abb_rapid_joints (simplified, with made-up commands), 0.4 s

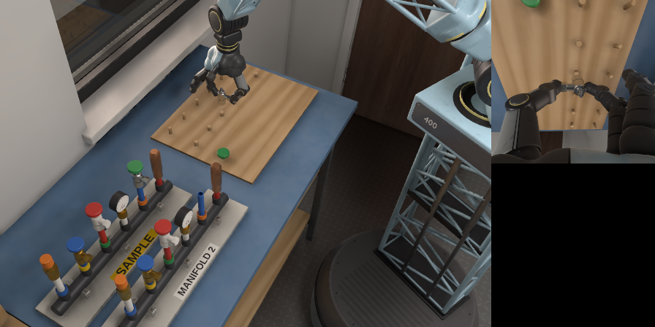R joints 49 54 -21 99 34 30 -26, 358 -626 109, 2 -5 -100, 42 -91 5, 39, tips 0 -31 175, 30 95 176, 0 30 178, -30 100 175. Torso joints 709. Base. Camera 1024 362 1154, -40 -52 -75, -81 59 2
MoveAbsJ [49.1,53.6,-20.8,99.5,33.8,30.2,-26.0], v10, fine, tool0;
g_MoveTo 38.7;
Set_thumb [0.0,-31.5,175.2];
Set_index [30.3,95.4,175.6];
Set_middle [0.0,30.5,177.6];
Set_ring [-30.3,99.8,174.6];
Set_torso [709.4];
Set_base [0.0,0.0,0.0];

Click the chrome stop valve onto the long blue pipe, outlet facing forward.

MoveAbsJ [41.4,47.4,-24.5,103.9,32.9,33.0,-21.2], v300, fine, tool0;
g_MoveTo 24.2;
Set_thumb [0.0,-2.1,163.7];
Set_index [30.3,94.0,176.4];
Set_middle [0.0,-14.1,156.8];
Set_ring [-30.3,95.1,176.3];
